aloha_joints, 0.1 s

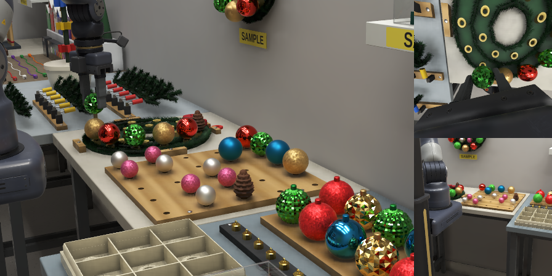R joints -41 32 102 0 45 20, 351 258 81, 0 0 -100, 37 -93 0, 49. Torso joints 474. Base. Camera -32 -1342 423, 37 89 -26, 92 -40 -4
[-0.724, 0.560, 1.785, 0.000, 0.794, 0.346, 0.44, 0.474, 0.000, 0.000, 0.000]

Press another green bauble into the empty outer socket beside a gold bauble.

[-0.723, 0.563, 1.783, -0.001, 0.793, 0.345, 0.41, 0.474, 0.000, 0.000, 0.000]
